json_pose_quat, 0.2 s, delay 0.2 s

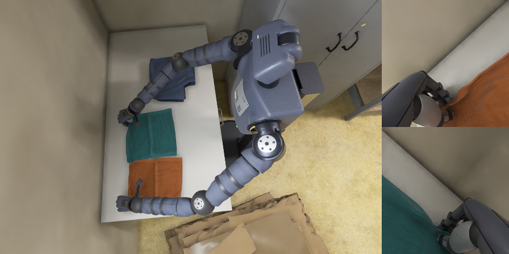R 706 -106 818, 3 2 -100, 100 8 3, 5, tips 14 34 125, 22 53 126, 4 56 125, -13 54 122, -28 55 110. L 713 330 818, 3 -2 -100, -99 16 -3, 9, tips 15 -32 124, 21 -55 126, 4 -57 126, -13 -56 122, -28 -57 110. Base. Camera 355 384 2025, -2 -33 -94, -99 12 -2
{"right": {"position": [0.706, -0.106, 0.818], "rotation": [0.005, 0.677, 0.736, 0.019], "gripper": 0.005, "thumb": [0.014, 0.034, 0.125], "index": [0.022, 0.053, 0.126], "middle": [0.004, 0.056, 0.125], "ring": [-0.013, 0.054, 0.122], "little": [-0.028, 0.055, 0.110]}, "left": {"position": [0.713, 0.330, 0.818], "rotation": [0.004, -0.647, 0.762, -0.017], "gripper": 0.009, "thumb": [0.015, -0.032, 0.124], "index": [0.021, -0.055, 0.126], "middle": [0.004, -0.057, 0.126], "ring": [-0.013, -0.056, 0.122], "little": [-0.028, -0.057, 0.110]}, "base": [0.000, 0.000, 0.000]}

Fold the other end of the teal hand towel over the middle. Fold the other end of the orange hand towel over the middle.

{"right": {"position": [0.702, -0.108, 0.812], "rotation": [0.004, 0.677, 0.735, 0.015], "gripper": 0.000, "thumb": [0.015, 0.037, 0.124], "index": [0.021, 0.050, 0.125], "middle": [0.004, 0.047, 0.125], "ring": [-0.013, 0.048, 0.122], "little": [-0.028, 0.050, 0.110]}, "left": {"position": [0.709, 0.331, 0.813], "rotation": [0.001, -0.647, 0.762, -0.014], "gripper": 0.000, "thumb": [0.015, -0.039, 0.124], "index": [0.021, -0.051, 0.125], "middle": [0.004, -0.048, 0.125], "ring": [-0.013, -0.048, 0.122], "little": [-0.028, -0.049, 0.109]}}
